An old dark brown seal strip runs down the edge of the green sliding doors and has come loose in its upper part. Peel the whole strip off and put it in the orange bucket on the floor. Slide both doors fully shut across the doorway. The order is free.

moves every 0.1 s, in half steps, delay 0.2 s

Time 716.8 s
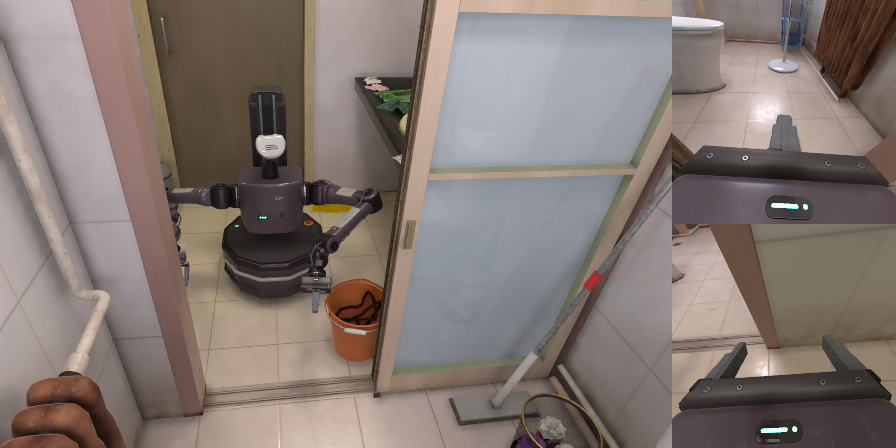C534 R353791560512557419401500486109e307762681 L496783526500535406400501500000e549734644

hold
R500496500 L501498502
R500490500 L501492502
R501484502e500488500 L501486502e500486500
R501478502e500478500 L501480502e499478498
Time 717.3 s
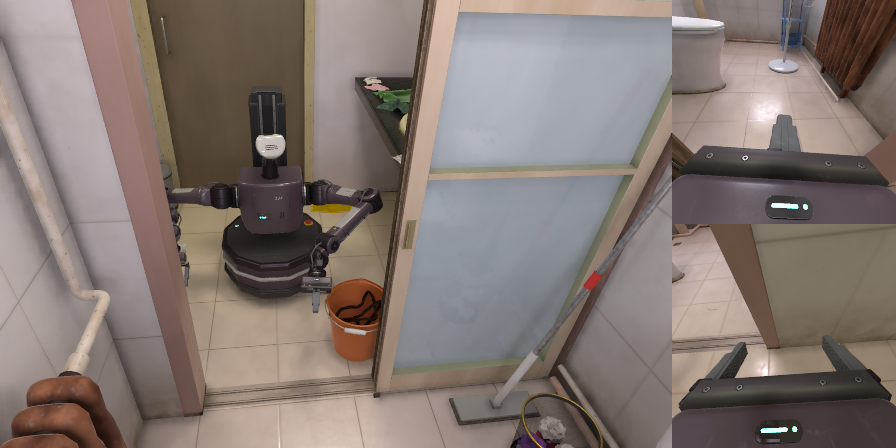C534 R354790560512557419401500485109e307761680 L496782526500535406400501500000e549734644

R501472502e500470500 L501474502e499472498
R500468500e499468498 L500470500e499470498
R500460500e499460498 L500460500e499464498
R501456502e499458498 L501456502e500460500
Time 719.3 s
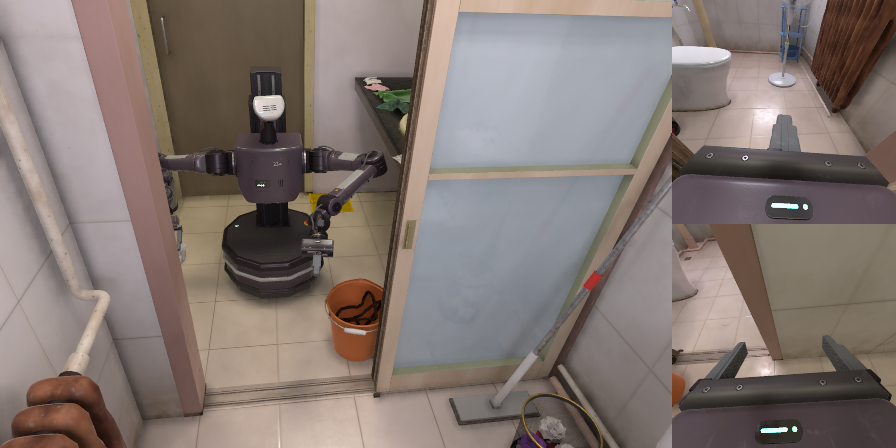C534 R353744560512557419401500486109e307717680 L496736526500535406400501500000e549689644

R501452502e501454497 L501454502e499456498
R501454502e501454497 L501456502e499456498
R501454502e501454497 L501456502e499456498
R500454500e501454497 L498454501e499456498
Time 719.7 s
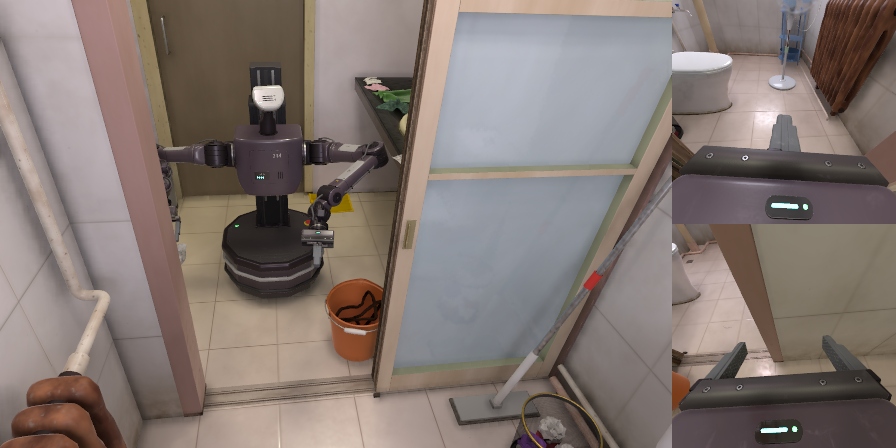C534 R354734560512557419401500485109e307707680 L496727526500535406400501500000e549679644

R500452500e501454497 L498452501e499456498
R501454502e501454497 L501454502e499456498
R501450502e501454497 L501452502e500454500
R501452502e501454497 L501452502e500456500
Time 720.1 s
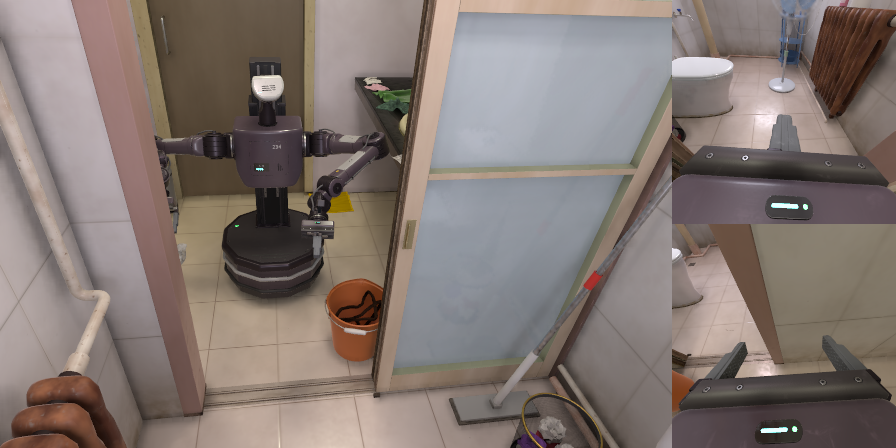C534 R353724560512557419401500485109e307697680 L496717526500535406400501500000e549669644

R501454502e499454498 L501454502e499456498
R501456502e499452498 L501456502e499456498
R501454502e499454498 L501454502e499456498
R501454502e501454497 L501454502e499456498
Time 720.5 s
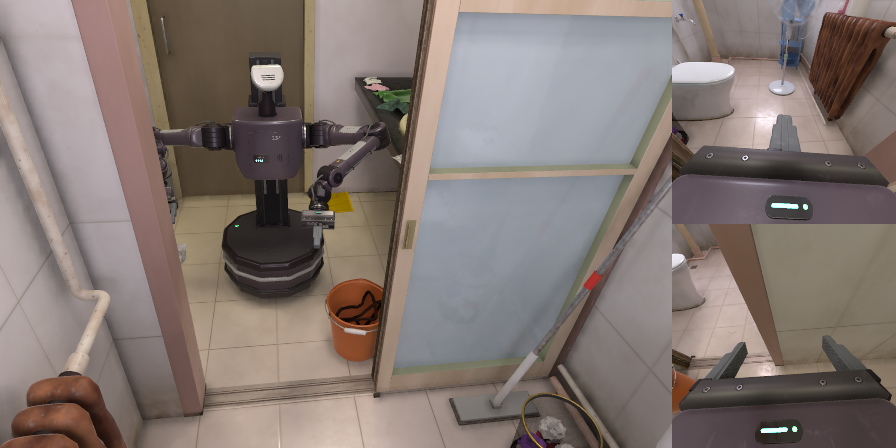C534 R353714560512557419401500485109e307687680 L496707526500535406400501500000e549659644

R501452502e501454497 L501454502e500456500
R501452502e501454497 L501454502e499456498
R501452502e501454497 L501454502e499456498
R501454502e501452497 L501454502e499456498
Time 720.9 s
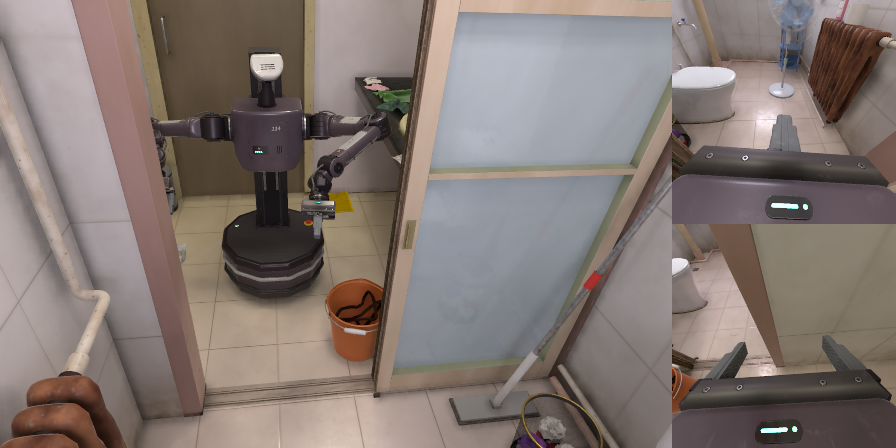C534 R353704560512557419401500485109e307677680 L496697526500535406400501500000e549649644

R501456502e499454498 L501456502e499456498
R501460502e499454498 L501460502e499458498
R501466502e500456500 L501466502e498460497
R501472502e500466500 L501474502e499470498
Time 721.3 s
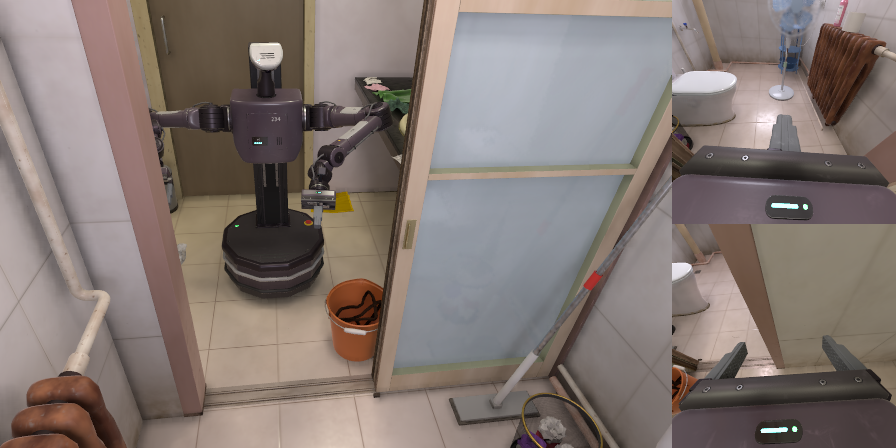C534 R353695560512557419401500485109e307667681 L496687526500535406400501500000e549639644

R501478502e499478498 L501480502e499482498
R501486502e499488496 L501486502e500492500
R501490502 L501490502e498492501
hold
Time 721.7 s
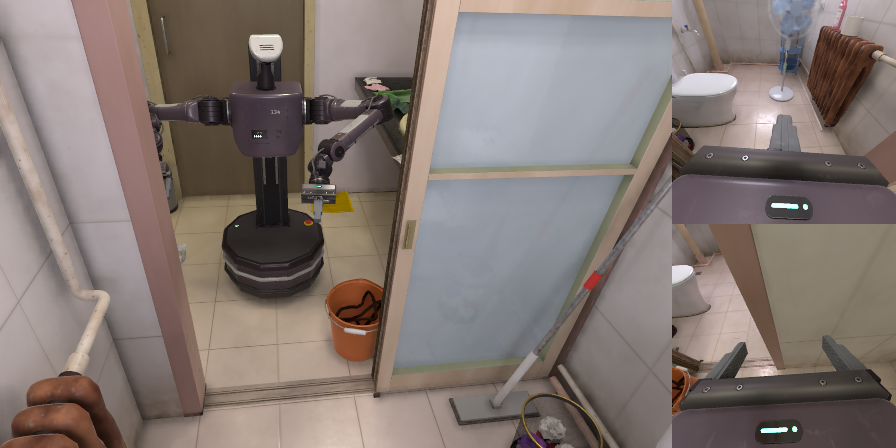C534 R353691560512557419401500486109e307662681 L496683526500535406400501500000e549635644

hold
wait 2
L501496502
R501492502 L501492502
R501486502e501484497 L501486502e500490500
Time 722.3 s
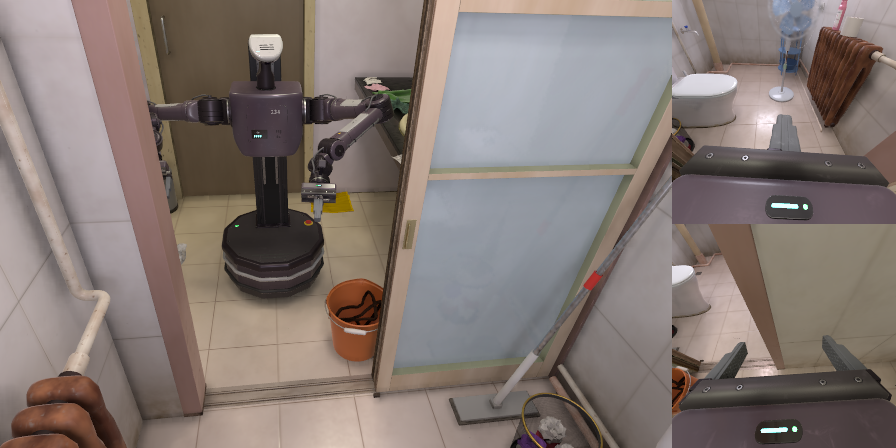C534 R353691560512557419401500485109e307662681 L496683526500535406400501500000e549634644

R502480503e499476498 L502480503e502482499
R501474504e499472498 L502474503e499476498
R501468502e499468496 L501470502e499470498
R501462502e499462496 L501462502e499464498
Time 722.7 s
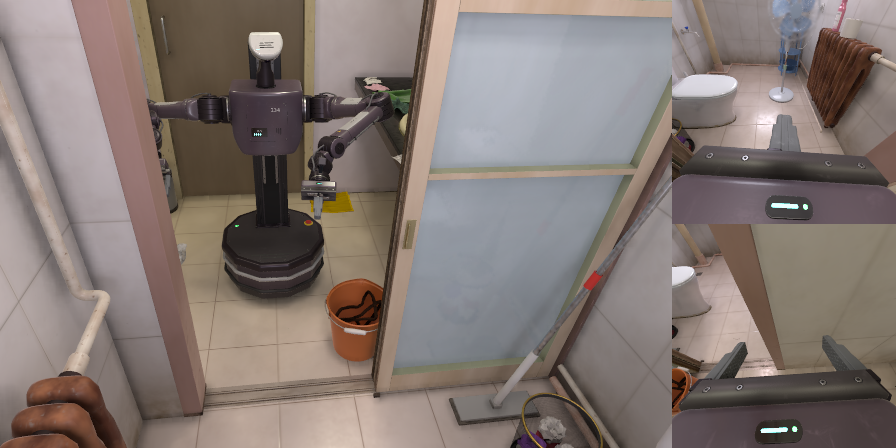C534 R354688560512557419401500485109e307658681 L496680526500535406400501500000e549630644

R501456502e499456496 L501456502e499460498
R501450502e499456496 L502452503e500458500
R501444502e500454493 L501444502e500454500
R501446502e498454494 L501446502e499454498
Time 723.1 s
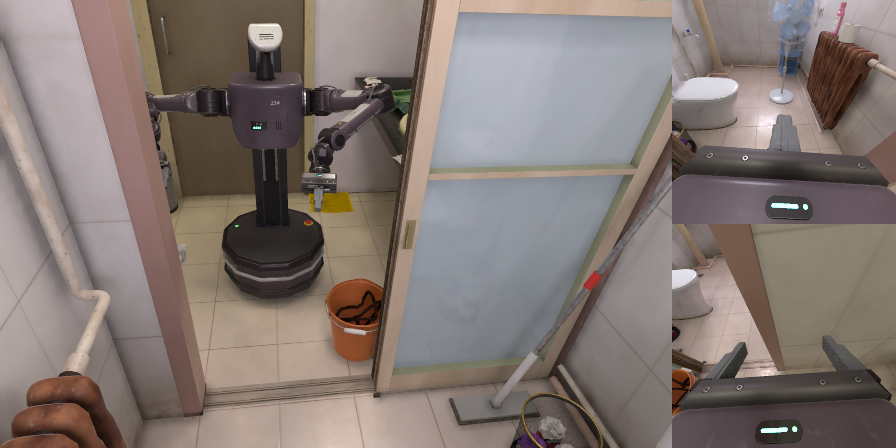C534 R353679560512557419401500485109e307649681 L496671526500535406400501500000e549622644

R502452503e499454496 L501452502e499454498
R502454503e499454496 L499456503e499456498
R501452502e499452496 L499452503e499456498
R501454502e499452496 L502454503e499456498
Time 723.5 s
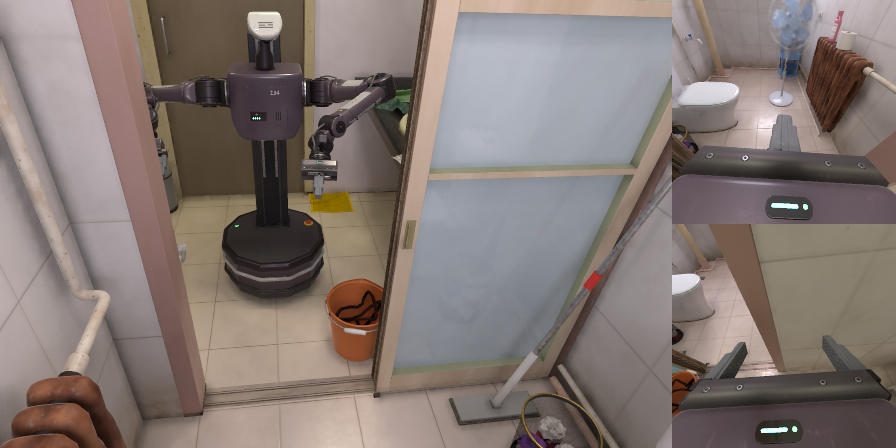C534 R354668560512557419401500485109e307639680 L496660526500535406400501500000e549611644

R501456502e501454497 L502456503e499456498
R501454502e501454497 L501456502e499456498
R499454503e499452496 L501454502e499456498
R501454504e499454496 L501454502e499456498
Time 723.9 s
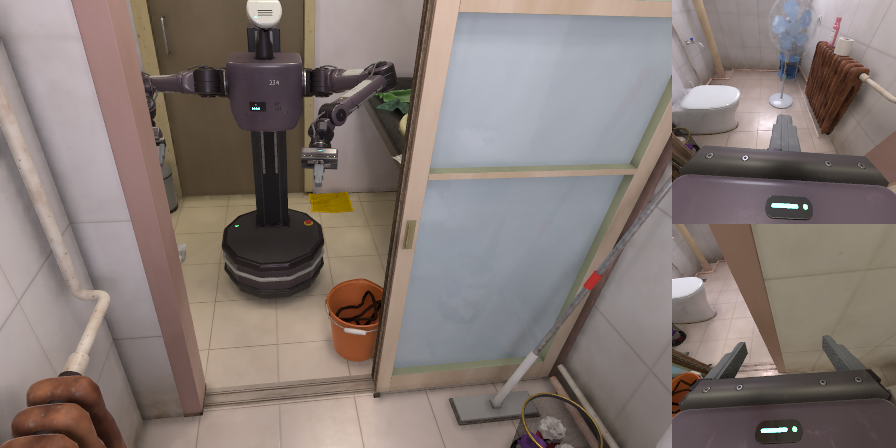C534 R354658560512557419401500485109e307629680 L496650526500535406400501500000e549601644

R502452503e499454496 L501454502e499456498
R501450502e498454494 L501452502e499456498
R501454502e499454496 L502456503e499458498
R501454502e499454496 L502454503e499456498
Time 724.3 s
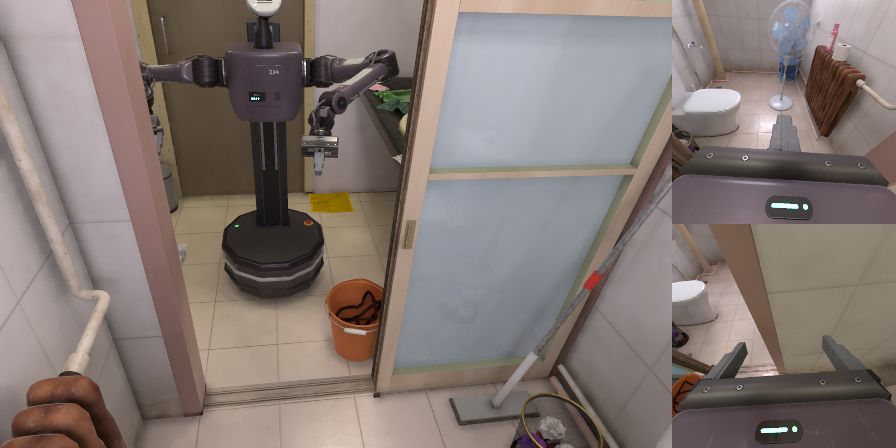C534 R353648560512557419401500485109e307620681 L496640526500535406400501500000e549592644

R502456503e499454496 L502456503e499456498
R502454503e499454496 L501454502e499456498
R501454502e499454496 L501454502e499458498
R501452502e498454494 L501452502e499456498
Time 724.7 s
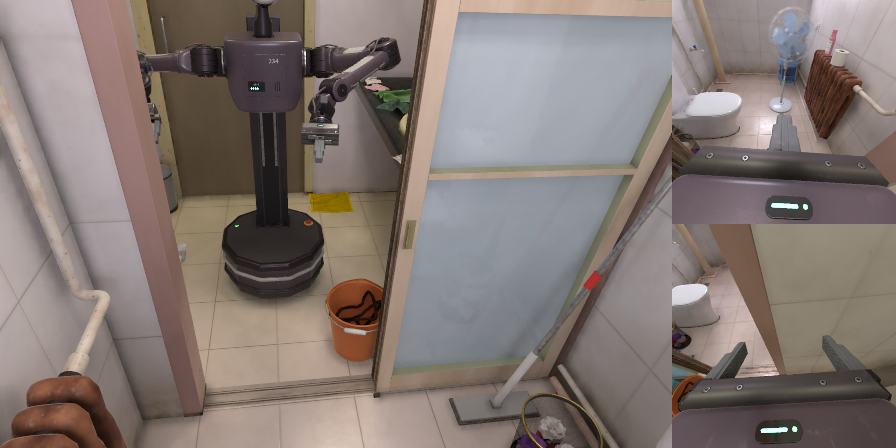C534 R353638560512557419401500485109e307610681 L496631526500535406400501500000e549582644

R501456502e499454496 L502456503e499456498
R502456503e499454496 L502456503e499456498
R502454503e499452496 L501456502e499456498
R502450503e498452494 L501452502e499456498
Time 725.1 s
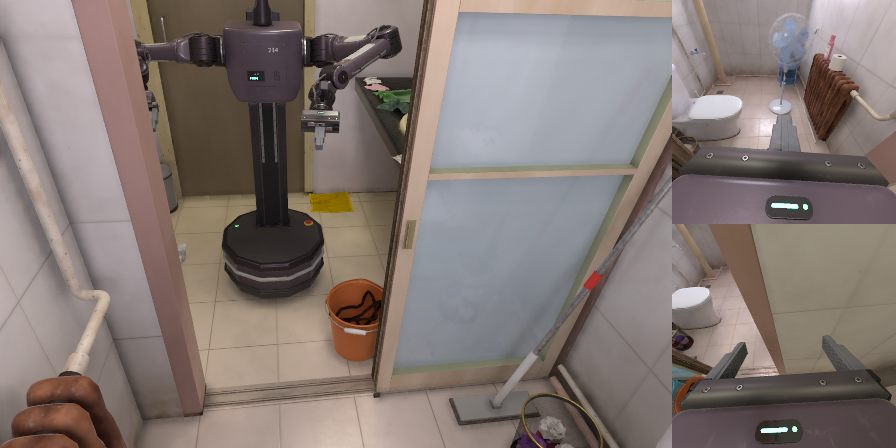C534 R353629560512557419401500485109e307600681 L496621526500535406400501500000e549572644

R501452502e498454494 L502452503e499456498
R501454502e499454496 L502454503e499456498
R501452502e499454496 L501454502e498456497
R502452503e499454496 L499454503e498456497
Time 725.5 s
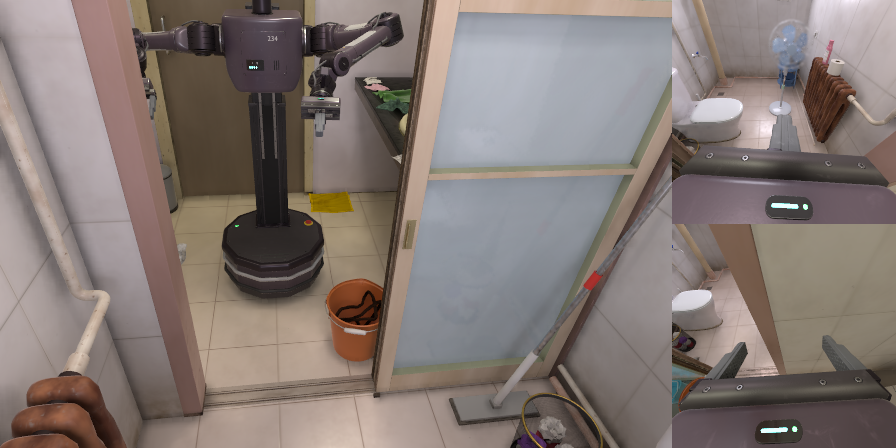C534 R353618560512557419401500485109e307590681 L496611526500535406400501500000e549562644

R502454503e499452496 L501454504e499456498
R502456503e499452496 L502456503e499456498
R501456502e499454496 L502456503e499456498
R501452502e499454496 L501454502e498456497
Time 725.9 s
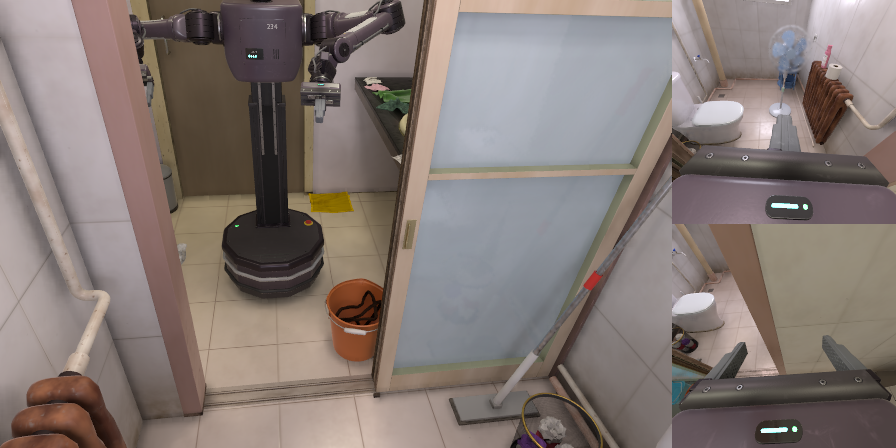C534 R353609560512557419401500485109e307580681 L496601526500535406400501500000e549552644

R501452502e498452494 L501452502e499456498
R502454503e499452496 L502454503e499456498
R502458503e499454496 L502460503e498458497
R501464504e499456498 L502466503e497460495
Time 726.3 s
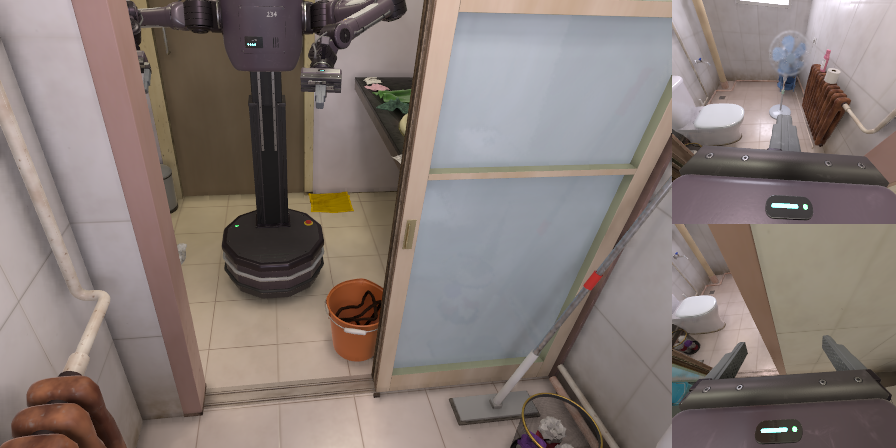C534 R353599560512557419401500485109e307570681 L496591526500535406400501500000e549542644

R502472503e501464497 L502472503e498468497
R502478503e499474496 L501478502e498478497
R501482502e498484494 L501484502e498488497
Le499496498
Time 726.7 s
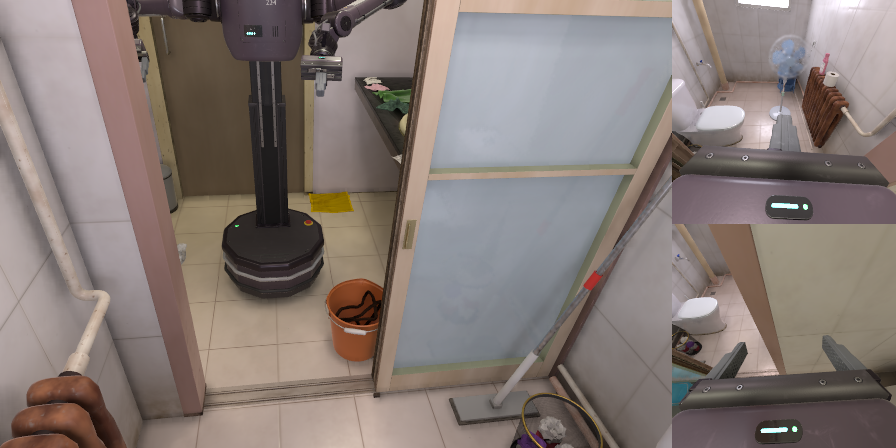C534 R353592560512557419401500486109e307563681 L496584526500535406400501500000e549535644

hold
hold
L503496505498500501500
L511498509
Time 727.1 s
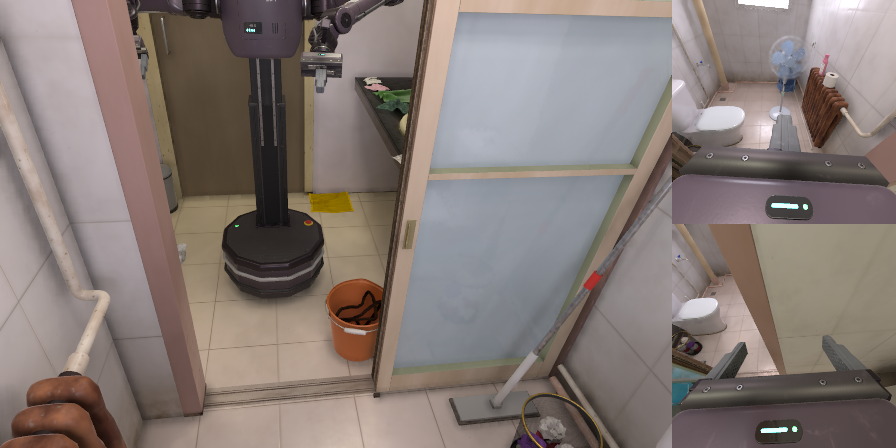C534 R353591560512557419401500486109e307562681 L496583526500535406400501500000e549534644

L523500516
L540504526498496501500
L557508538498494501500
L571512548497494499500
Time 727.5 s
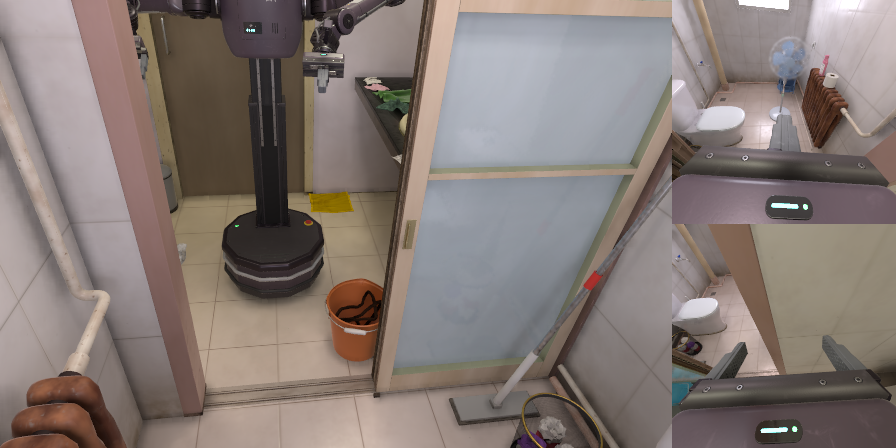C534 R353591560512557419401500485109e307562681 L499583528500534406400500500000e552536648

L579514553497494499500
L582516553498494501500e542538573
L582514553497494502500e539548580
L582516550496494501500e531546578
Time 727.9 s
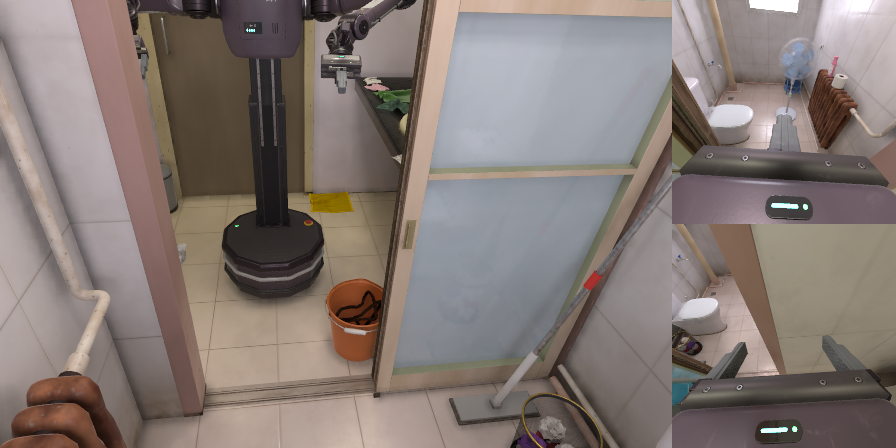C534 R353591560512557419401500485109e307562681 L515587538505533406400500495000e562541663

L584516545497492499500
L586520538497492499500
L589520532494494499500
L591522528494494499500
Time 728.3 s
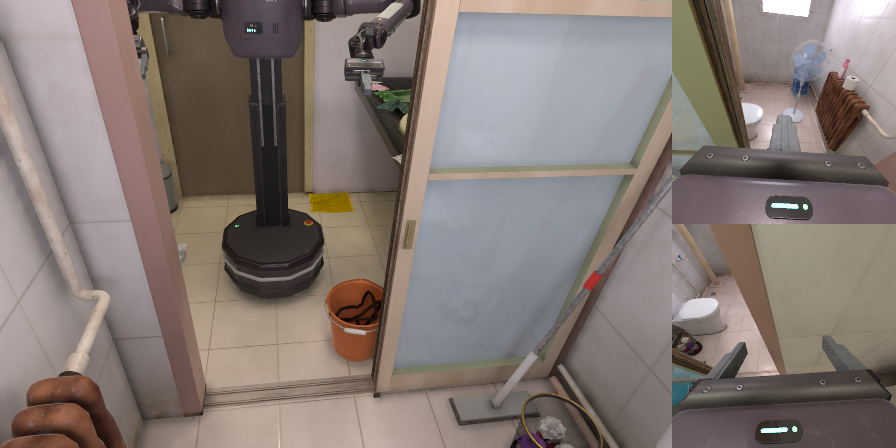C534 R354590560512557419401500485109e307562681 L533590548510531405401499489000e568550680

L592522522497492499500
L589522517497492499500
L586518512496494501500
L576516502497496499500
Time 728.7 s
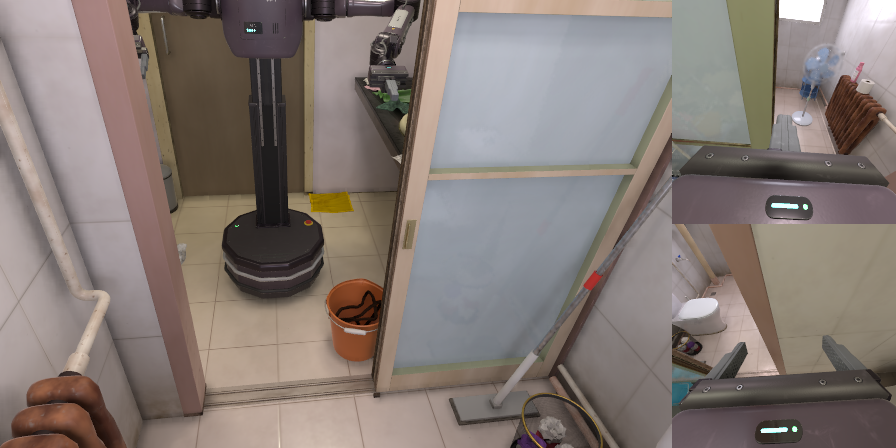C534 R354590560512557419401500485109e307562681 L553596553515528405401500484000e568554690

L566510494
L553506486
L542504484498498501500
L527502486
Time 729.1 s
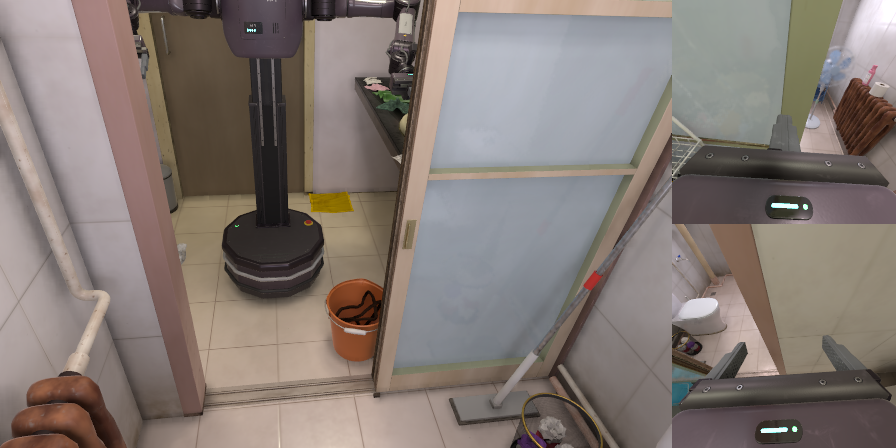C534 R354591560512557419401500485109e307562681 L570599553517526405402500482000e568555690

L514498493
L506496498
hold
hold
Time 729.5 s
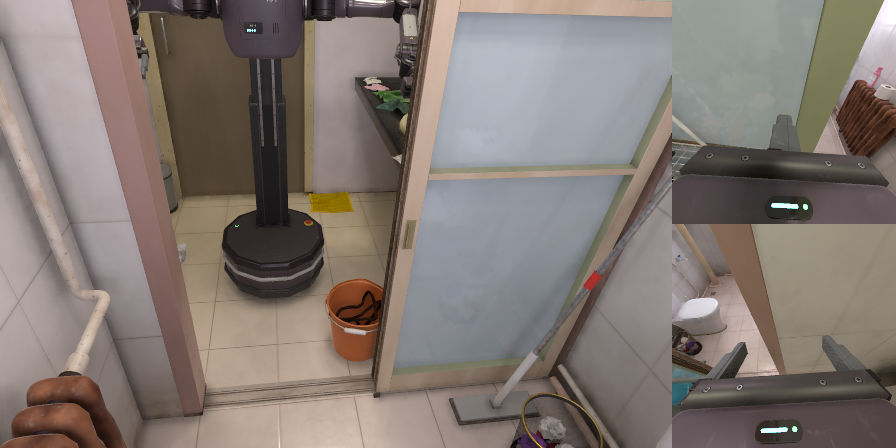C534 R354591560512557419401500485109e307562681 L575600549518526405402499481000e568555687

hold
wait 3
L497498502
hold
hold
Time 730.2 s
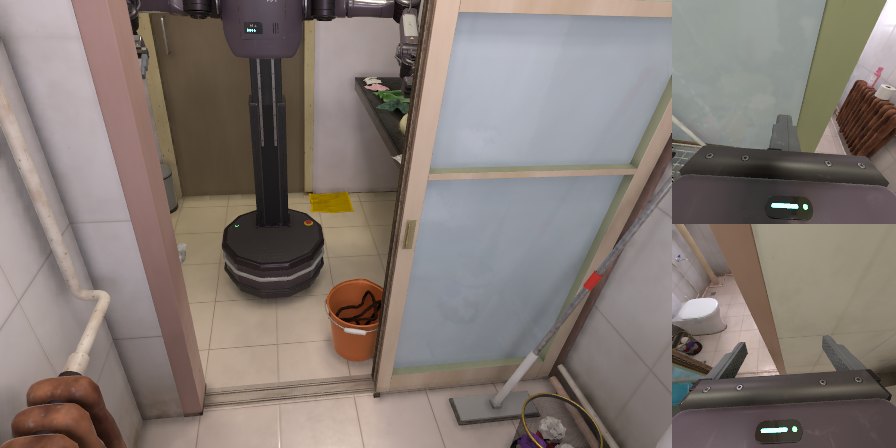C534 R354591560512557419401500485109e307562681 L575600549518526405402499481000e568555687

hold
L500498500
L501498494
L500496486
L501498480
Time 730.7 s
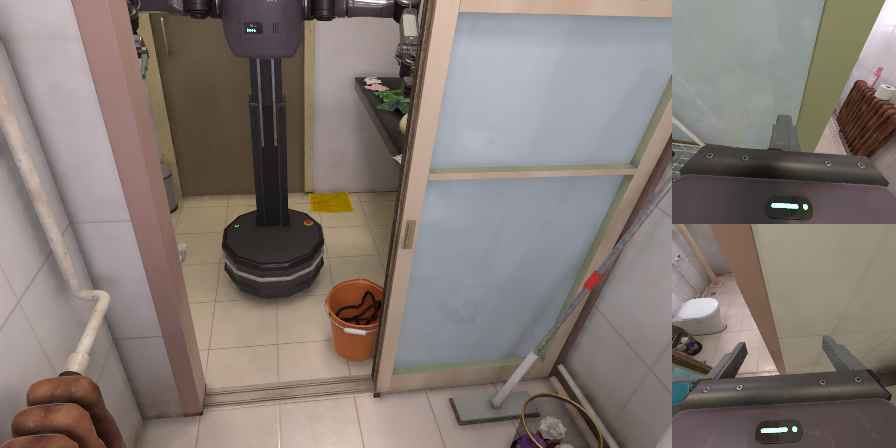C534 R354590560512557419401500485109e307562681 L575600549518526405402499481000e568554686

L502498474
L501498473
L493498476
L484498480
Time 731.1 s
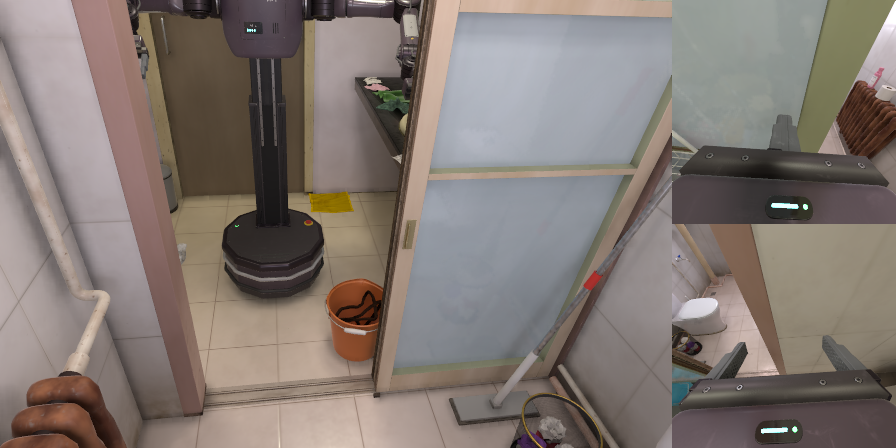C534 R354591560512557419401500486109e307562681 L576600543518526405402499481000e568554680

L469496487
L451496485
L432498481
L413498479
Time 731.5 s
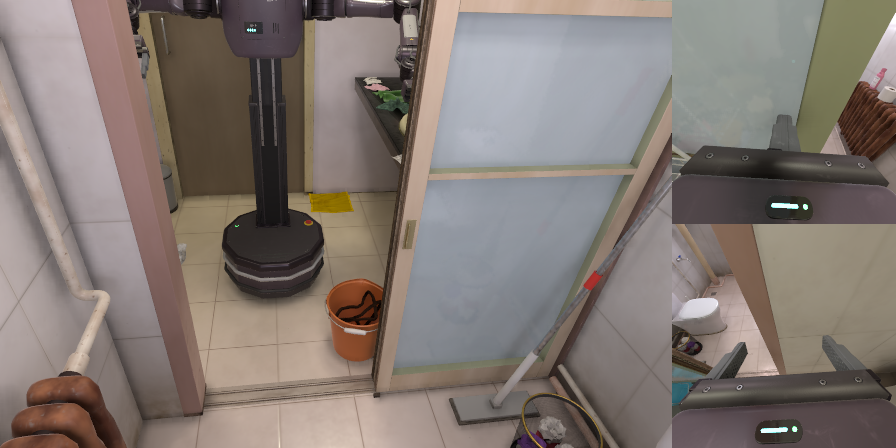C534 R354590561512557418401500485109e307562681 L573600541519526405402499480000e567553677

L386498474500508500500e490490461
L372498471
L374498471
L384496472
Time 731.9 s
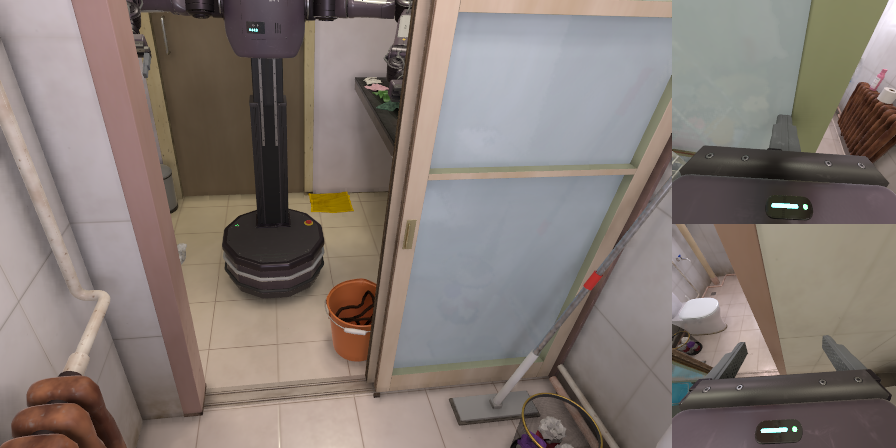C534 R355590561512557418401500486109e308562681 L560600539521525406402500478000e566552671

L399496476
R508498497500500500500 L412496477
L415496478e479492447
R503500501 L411496478e474490443
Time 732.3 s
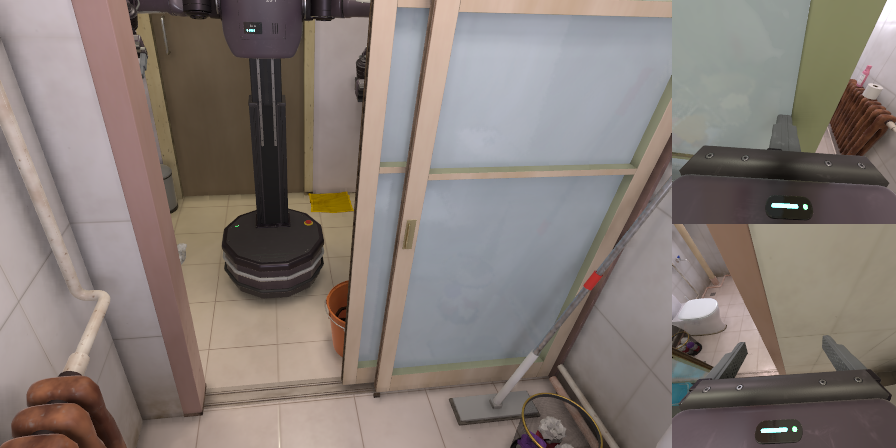C534 R353590560512557419401500486109e307562680 L536600536519526405402500480000e563552662

L401496478
L389496476
R490502500 L384496475
L385494476
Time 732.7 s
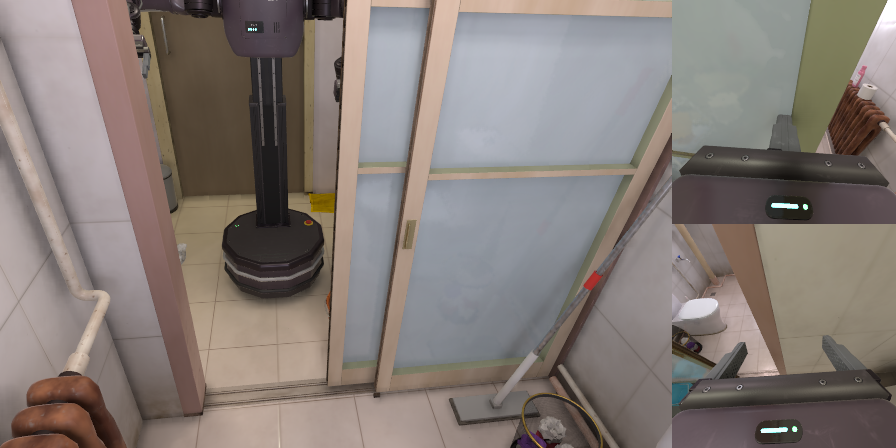C534 R355590560512557418401500486109e307561680 L521600534520526406402500479000e557551651

L389494476
L399494479
R500500500 L406494479
L408494478
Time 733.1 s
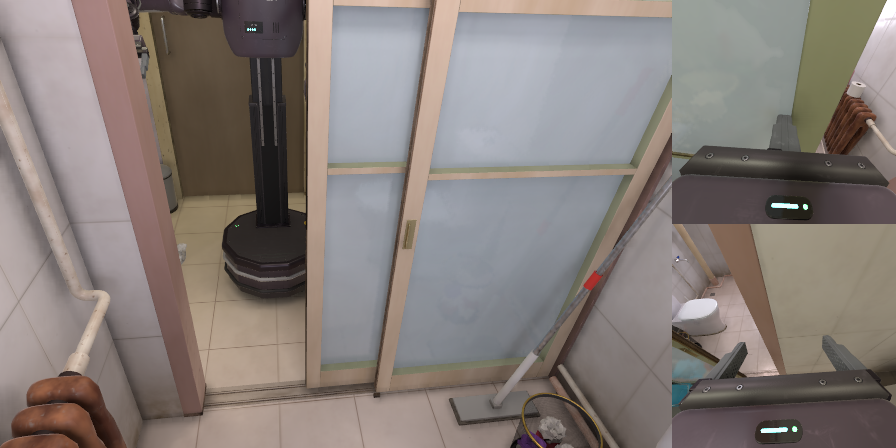C534 R353590561511557418401500486109e307561681 L498600530519526405402500480000e548554639

L406494479
L402494480
L399494479
L398492477
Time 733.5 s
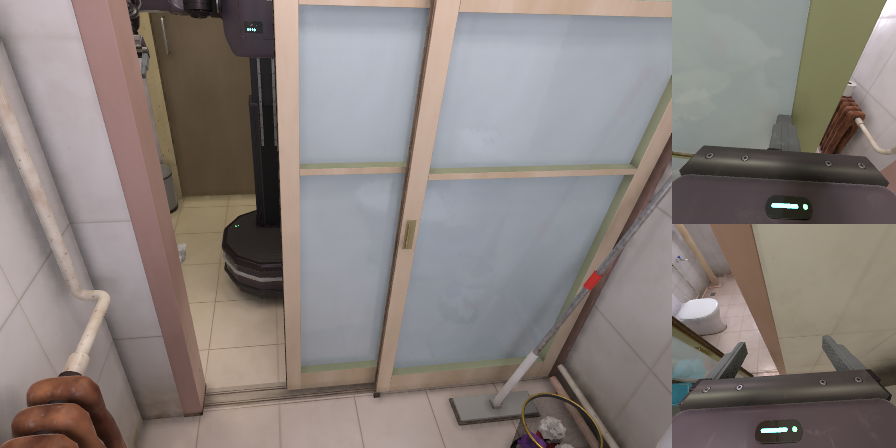C534 R354590561512557418401500486109e307561681 L480600528520526405402500480000e536560629

R497500499 L399492479
R499500498 L403492478
L413492482
R498500501 L426492483
